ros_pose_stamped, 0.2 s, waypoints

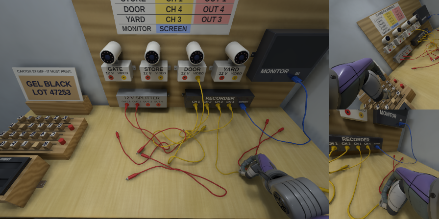R 410 -286 12, 32 31 -90, 70 -71 0, 0, tips 18 37 107, 19 50 109, 7 45 63, -10 43 56. L 382 460 222, 35 -14 -93, -86 35 -38, 17, tips 15 -24 124, 16 -69 125, 6 -43 74, -10 -40 66. Base. Head 0 43. Camera 178 -1 514, 74 0 -68, 0 -100 0
right_pose: {position: {x: 0.4101, y: -0.2860, z: 0.0119}, orientation: {x: -0.900, y: -0.371, z: -0.210, w: 0.085}}
right_gripper: {position: 0.0000}
right_thumb: {thumb_x: 0.0182, thumb_y: 0.0372, thumb_z: 0.1071}
right_index: {index_x: 0.0191, index_y: 0.0502, index_z: 0.1087}
right_middle: {middle_x: 0.0068, middle_y: 0.0450, middle_z: 0.0627}
right_ring: {ring_x: -0.0098, ring_y: 0.0427, ring_z: 0.0557}
left_pose: {position: {x: 0.3816, y: 0.4595, z: 0.2222}, orientation: {x: -0.546, y: 0.815, z: -0.158, w: 0.109}}
left_gripper: {position: 0.0173}
left_thumb: {thumb_x: 0.0151, thumb_y: -0.0241, thumb_z: 0.1241}
left_index: {index_x: 0.0155, index_y: -0.0693, index_z: 0.1251}
left_middle: {middle_x: 0.0064, middle_y: -0.0434, middle_z: 0.0742}
left_ring: {ring_x: -0.0103, ring_y: -0.0402, ring_z: 0.0664}
base: {forward: 0.0000, left: 0.0000, turn_left: 0.000}
head: {pan: -0.001, tilt: 0.742}

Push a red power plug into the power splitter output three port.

right_pose: {position: {x: 0.3917, y: -0.2586, z: 0.0157}, orientation: {x: -0.905, y: -0.373, z: -0.191, w: 0.078}}
right_thumb: {thumb_x: 0.0183, thumb_y: 0.0434, thumb_z: 0.1038}
right_index: {index_x: 0.0212, index_y: 0.0434, index_z: 0.1044}
right_middle: {middle_x: 0.0068, middle_y: 0.0447, middle_z: 0.0633}
right_ring: {ring_x: -0.0098, ring_y: 0.0425, ring_z: 0.0557}
left_pose: {position: {x: 0.3814, y: 0.4599, z: 0.2220}, orientation: {x: -0.546, y: 0.815, z: -0.158, w: 0.109}}
left_gripper: {position: 0.0171}
left_thumb: {thumb_x: 0.0150, thumb_y: -0.0245, thumb_z: 0.1242}
left_index: {index_x: 0.0155, index_y: -0.0694, index_z: 0.1250}
left_middle: {middle_x: 0.0056, middle_y: -0.0434, middle_z: 0.0742}
left_ring: {ring_x: -0.0103, ring_y: -0.0402, ring_z: 0.0666}
base: {forward: 0.0001, left: 0.0001, turn_left: 0.000}
